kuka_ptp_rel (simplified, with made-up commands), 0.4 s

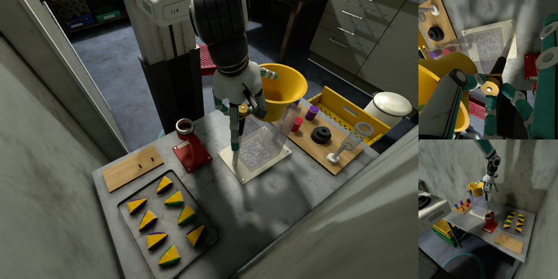R joints 17 33 104 22 53 124, 556 -76 310, -4 32 -95, -91 -39 -10, 27, tips 0 -19 146, 105 -34 136, 22 16 147, -7 17 146, -104 -34 136. Torso joints 878. Camera 817 -334 673, -50 30 -81, 54 84 -3

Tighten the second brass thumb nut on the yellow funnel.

PTP_REL {A1 0.88, A2 -1.80, A3 3.20, A4 3.49, A5 -4.43, A6 8.57}
GRIP(10.3)
SET_thumb({thumb_x 1.0, thumb_y 0.4, thumb_z -0.5})
SET_index({index_x -1.9, index_y 0.5, index_z 1.5})
SET_middle({middle_x -4.1, middle_y 2.4, middle_z -1.3})
SET_ring({ring_x -3.1, ring_y -0.1, ring_z 1.8})
SET_little({little_x 4.3, little_y 1.4, little_z 2.7})
